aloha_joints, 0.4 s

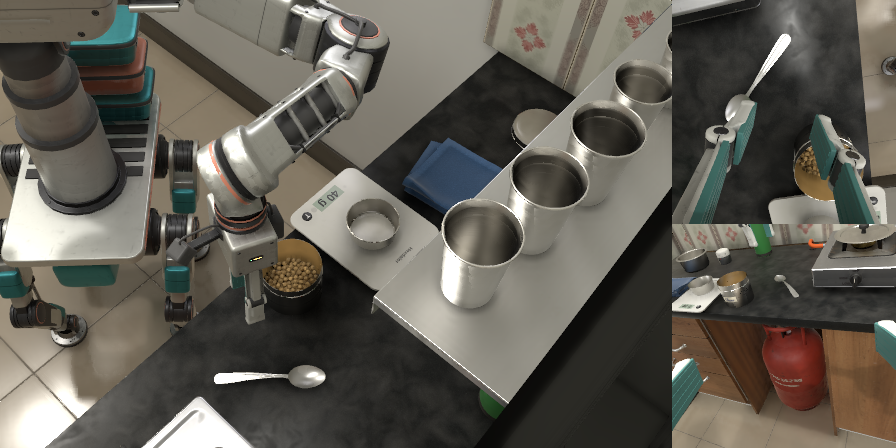R joints 29 47 -28 137 -118 58 -25, 451 -67 1048, 32 89 -33, 94 -34 -1, 144. L joints 82 56 -63 91 -143 130 -83, 588 417 1010, 8 -4 -100, -93 -37 -6, 51. Torso joints 280. Camera 1131 510 1990, -56 3 -83, 4 100 1
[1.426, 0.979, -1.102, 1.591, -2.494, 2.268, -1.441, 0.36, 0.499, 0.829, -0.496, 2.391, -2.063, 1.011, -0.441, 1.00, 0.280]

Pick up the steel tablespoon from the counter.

[1.572, 0.850, -1.431, 1.535, -2.567, 2.226, -1.578, 0.29, 0.501, 0.829, -0.496, 2.392, -2.061, 1.012, -0.441, 1.00, 0.279]
